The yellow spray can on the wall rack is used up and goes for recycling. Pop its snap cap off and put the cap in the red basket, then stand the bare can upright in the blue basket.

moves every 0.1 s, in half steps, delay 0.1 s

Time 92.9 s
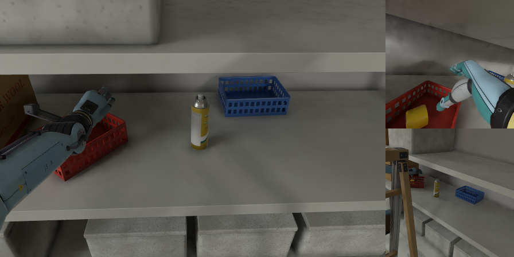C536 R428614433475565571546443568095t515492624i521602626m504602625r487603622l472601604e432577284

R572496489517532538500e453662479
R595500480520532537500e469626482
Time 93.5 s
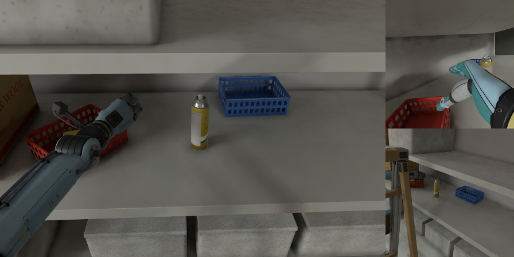C536 R449612430478546586577455544095t515492624i521602626m504602625r487603622l472601604e423604279

R645510465517532538500e498536508
R646510463518532536500e497538510
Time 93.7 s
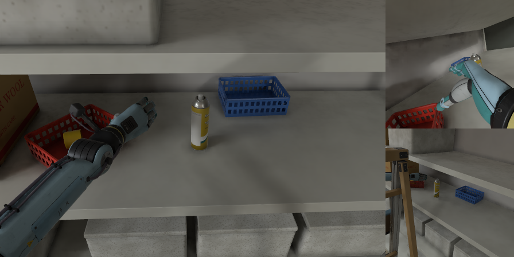C536 R460613428481540590585461535095t515492624i521602626m504602625r487603622l472601604e423607279

R646510463516532535500
R646510463515532537500
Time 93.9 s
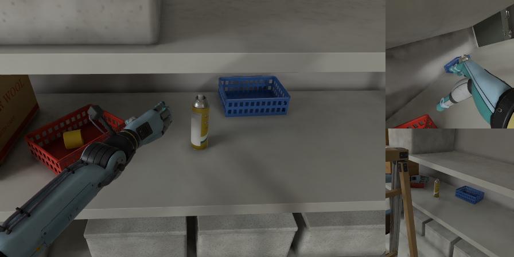C536 R471613425485534593591469526095t515492624i521602626m504602625r487603622l472601604e423609280

R645508465517532538500e507520535
R645510465517532538500
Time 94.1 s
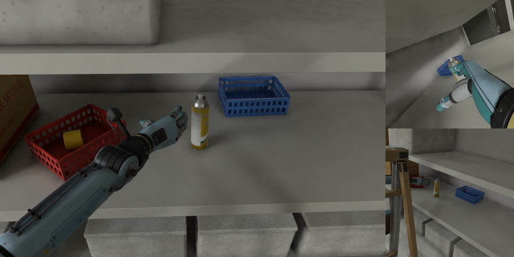C536 R483613422490529595596477517095t515492624i521602626m504602625r487603622l472601604e423610281

R635510467516532535500
R602508475512524526500e507502530
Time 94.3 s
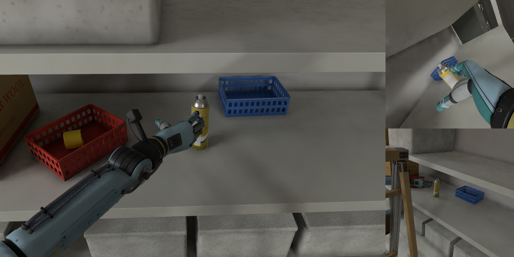C536 R494614420496523597599487507095t515492624i521602626m504602625r487603622l472601604e423611284

Re504500518
hold
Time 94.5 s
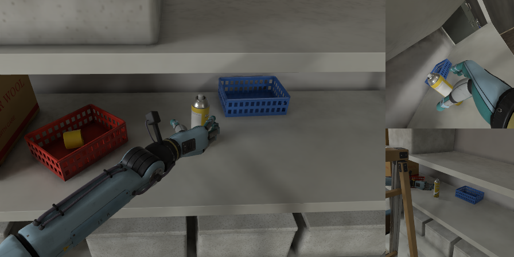C536 R504614418502519598600496499095t515492624i521602626m504602625r487603622l472601604e424611287

hold
hold
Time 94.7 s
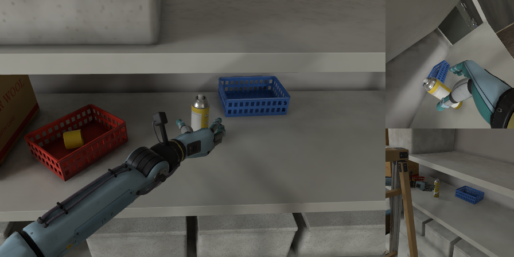C536 R507614417504518598600498497095t515492624i521602626m504602625r487603622l472601604e424611288

hold
R503508535t500501500m500497500r500499500l500498501
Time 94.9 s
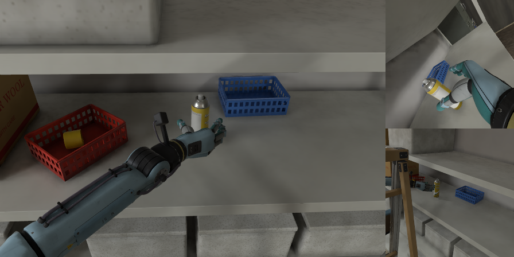C536 R507614417504518598600498496095t515492624i521602626m504602625r487603622l472601604e424611288

R505514572t500505500i500497500m500494500r500496500l500496502e519546565
R506520595t500508500i500494500m500494500r500493500l500496502e526562582
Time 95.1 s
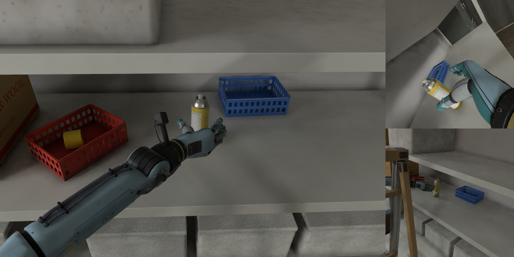C536 R507614418504518598600498496095t515492624i521602626m504601625r487603622l473600605e425611289

R505518594t500509500i500492499m500494500r500491500l500496502e531564582
R503516580i500497499m500495500r500496500e529552568
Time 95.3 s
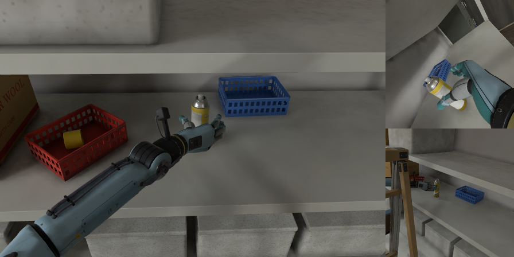C536 R508616425504518598600498496086t515496625i521598626m504597625r487599622l473597606e426617295

R504514564t500499499i500497500r500497500e527540558
R504510542t500499500m500499501e519524538
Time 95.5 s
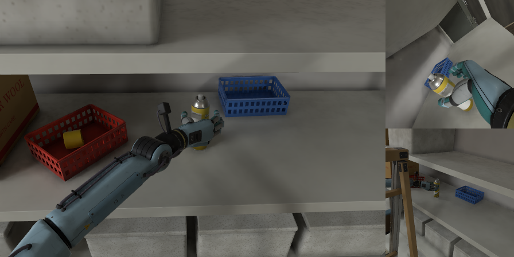C536 R508617432504518598600498496077t515502625i521593625m504593625r487594622l473595607e429622301

Rt500501500m500499500e510512521
hold
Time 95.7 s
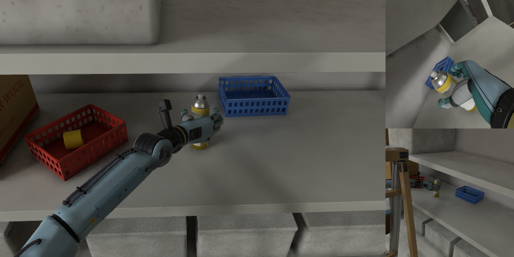C536 R508618437504518598600498496077t515500624i521593625m504592625r487593622l473594607e431624305

Rt500501500
hold
